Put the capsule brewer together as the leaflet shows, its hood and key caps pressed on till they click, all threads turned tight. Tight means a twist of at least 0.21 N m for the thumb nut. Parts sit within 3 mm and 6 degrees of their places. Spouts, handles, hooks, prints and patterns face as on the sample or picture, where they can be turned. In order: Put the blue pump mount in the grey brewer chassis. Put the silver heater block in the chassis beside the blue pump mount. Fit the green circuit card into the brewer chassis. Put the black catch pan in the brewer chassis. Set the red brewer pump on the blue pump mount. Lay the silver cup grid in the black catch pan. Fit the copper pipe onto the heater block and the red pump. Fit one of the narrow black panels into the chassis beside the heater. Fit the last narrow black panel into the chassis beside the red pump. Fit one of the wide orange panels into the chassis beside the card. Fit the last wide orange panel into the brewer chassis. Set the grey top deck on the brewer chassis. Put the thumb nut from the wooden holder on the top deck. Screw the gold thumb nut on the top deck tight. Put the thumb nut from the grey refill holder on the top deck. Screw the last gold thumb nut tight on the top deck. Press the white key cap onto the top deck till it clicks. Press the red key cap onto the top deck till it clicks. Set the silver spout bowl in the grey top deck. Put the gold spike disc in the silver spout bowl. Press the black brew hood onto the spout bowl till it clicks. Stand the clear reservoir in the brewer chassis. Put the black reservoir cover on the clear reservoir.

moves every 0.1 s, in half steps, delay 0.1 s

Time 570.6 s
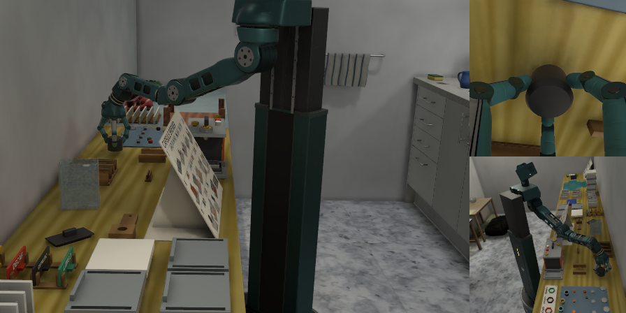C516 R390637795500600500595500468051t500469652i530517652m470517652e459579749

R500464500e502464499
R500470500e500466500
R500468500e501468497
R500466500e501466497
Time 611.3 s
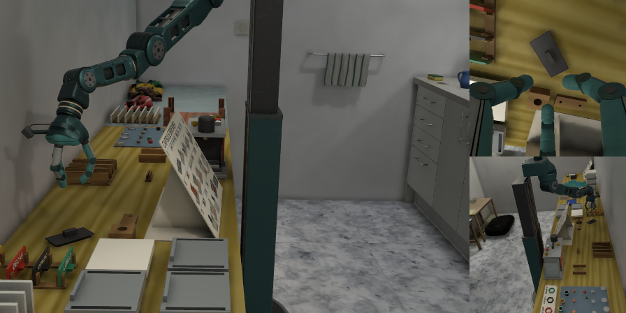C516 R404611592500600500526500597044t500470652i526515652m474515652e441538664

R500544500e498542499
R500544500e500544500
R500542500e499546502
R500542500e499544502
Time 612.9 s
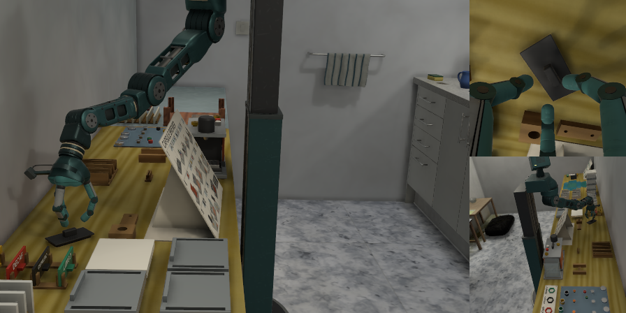C516 R404636592500600500526500597044t500470652i526515652m474515652e442565665

R500528500e500528500
R500540500e500540500
R500538500e500540500
R500526500e500528500
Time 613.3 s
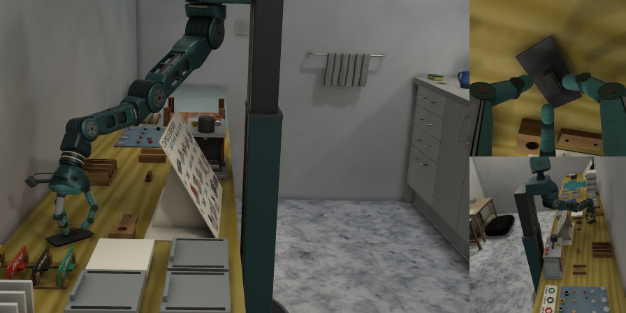C516 R404642592500600500526500597044t500470652i526515652m474515652e441570665

Re500512500
hold
R500500500
hold
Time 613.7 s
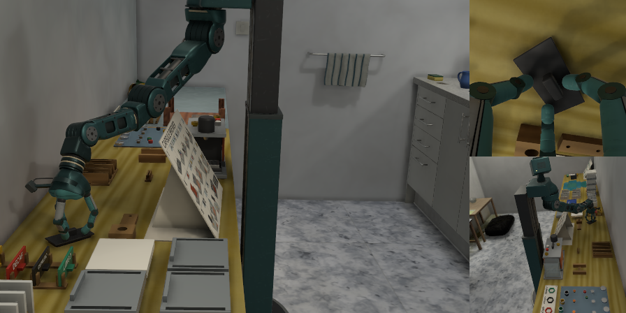C516 R404644592500600500526500597044t500470652i526515652m474515652e442574665

hold
R497502501
R496504503t500503500i498499500m502499500
R497504501t500505500i497498500m504498500
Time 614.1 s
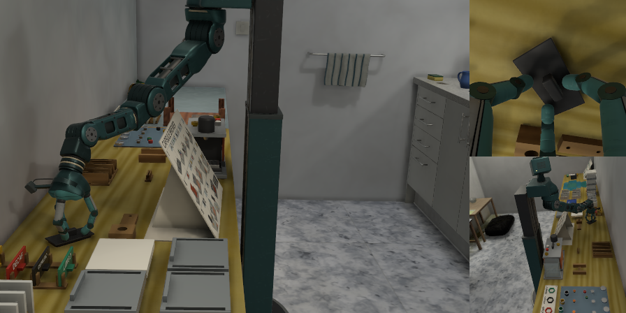C516 R403645592500600500526500597044t500470652i526515652m474515652e441573664

Rt500505500
Rt500505500i496498500m504498500
Rt500505500i496498500m504498500
Rt500505500m504498500
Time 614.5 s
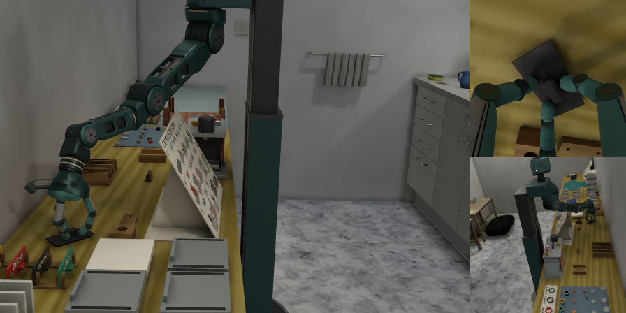C516 R403645592500600500526500597033t500476652i523513652m478513652e441572664

Rt500505500i496498500m504498500
Rt500505500i496498500m504498500
Rt500505500m504498500
Rt500505500i496498500m504498500
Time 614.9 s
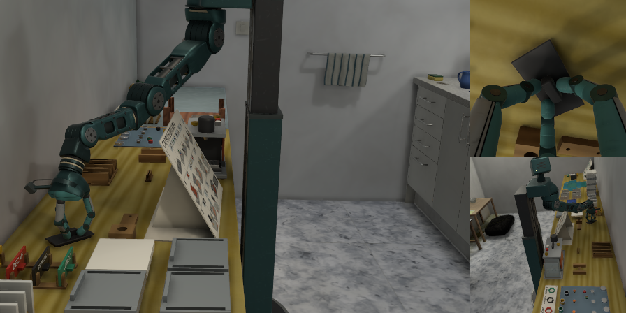C516 R403645592500600500526500597022t500483653i518511652m483510652e441572664

Rt500503500i499499500m504498500
Rt500499500i501500500m504498500
Rm505497500
Rm505497500
